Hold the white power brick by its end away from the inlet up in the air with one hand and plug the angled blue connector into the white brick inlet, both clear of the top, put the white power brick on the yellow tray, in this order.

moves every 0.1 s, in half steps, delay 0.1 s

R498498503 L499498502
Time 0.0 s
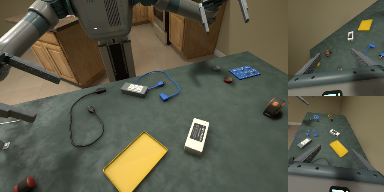C543 R437560319579561500502498400128e345567377 L580561405506557418405529514128e597583516

R506504506500502500500 L491502492500498504500
R518512513502508501500 L481510477502496513500
R539526525502514504500 L466522452503494523500
R561540538505522508500 L449536425505490535500
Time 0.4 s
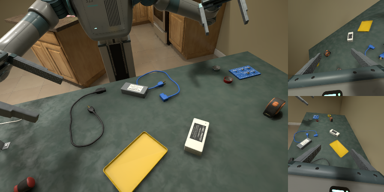C543 R439562320579561499500498400128e345568377 L578562403505558419404526513128e598582515

R578550549505528508500 L435546401503490541500
R589556558507530509471 L429552388503488546483
R584550554506526506500 L433548393502490540500e541408447
R569540548504522505500 L444542411499494532500e534406458
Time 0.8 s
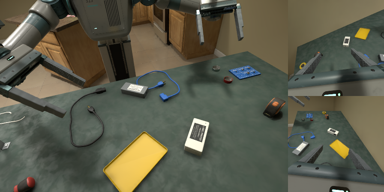C543 R451569326575565490486500401099e346573378 L569569388497560420400504507112e603574509

R555530540504518505500 L454534429500496523500e530410462
R547524535502514504500 L460530442498498520500e521424464
R546524532502514504472 L465528445497498517484e511462453
R548528533502514504500 L466530443498500515500e500518442
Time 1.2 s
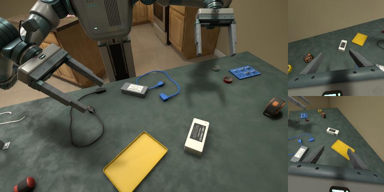C543 R460575332572568484476502403085e350576378 L562575376491560420401491505097e608560502

R551528532502514504500 L465532437496502514500e486568429
R551530535504516505471 L461534433497504512483e478594419
R562534541504518505500 L455544420496506511500e465610410
R573542550506522506500 L448556404493510508500
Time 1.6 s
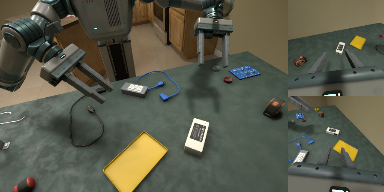C543 R469579337569570479468503405042e355579378 L557581366486558420402483505078e607565493

R585548557506526506500 L445570393492516502500
R592552561505528508500 L445582388490524497500
R593554562505528508500 L451590394488530488500
R593554562507530509500e619534503 L458596403488536481500
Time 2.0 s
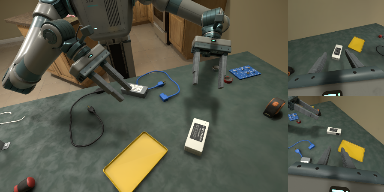C543 R482587345563573472456504411042e367583377 L549592350478555419403482515078e600582478

R592554561507530509500 L466598417487540476500
R586552558505530508500 L473598433488542474500
R573544550505526508500 L482590452489536479500
R555534540503520507500 L490576471492530486500
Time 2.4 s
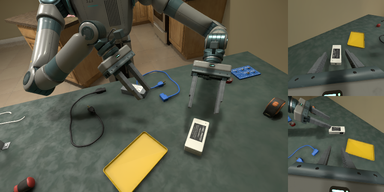C543 R496596354554577466442505419042e385588377 L544607337467553422407495536078e594590468

R535520528 L495552485
L497528493498510496500
L498510499
hold
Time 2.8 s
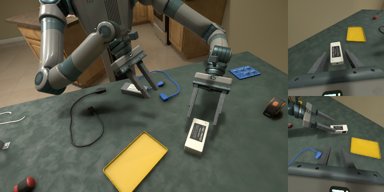C543 R502600358550578463436504423042e395590379 L543616334461553424411500546078e592592466

hold
hold
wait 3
R496496502 L495494504
R495496504
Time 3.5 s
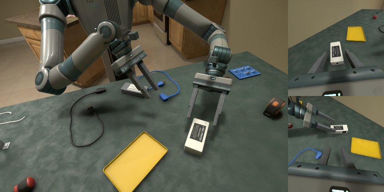C543 R502600358550578463436504423042e395590379 L543616334461553424411500546078e592592466

hold
hold
hold
L496510495
L493522489
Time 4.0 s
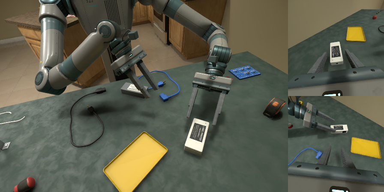C543 R502600358550578463436504423042e395590379 L543616334461553424411500546078e592592466

L490538482
L488548477
L487546478
L490538482500500500500
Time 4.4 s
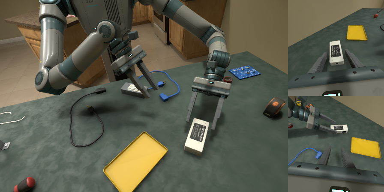C543 R502600358550578463436504423042e395590379 L542621332461553425411500546078e590595464

L492524490
hold
hold
L497498501500500500460
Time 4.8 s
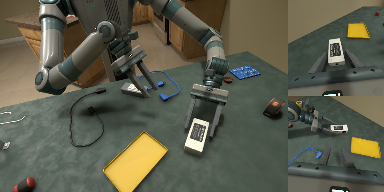C543 R502600358550578463436504423042e395590379 L541626329461553425411500546078e587597463

L497498501500500500460
L497496501500500500460
R497498501 L497496501500500500490
L497496501500500500490
L497496501500500500490
hold
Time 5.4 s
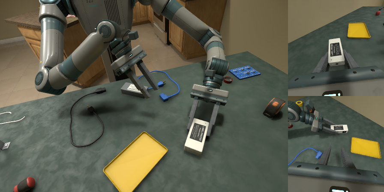C543 R502600358550578463436504423042e395590379 L541626329461553425411500546058e587597462

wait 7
R507506509502506501500 L498476503
R519514516502514504500 L498454503498502499500
R540526531505524508500e567488505 L502420504491506495500
R558534544507534509500e589466499 L506398506482512487500
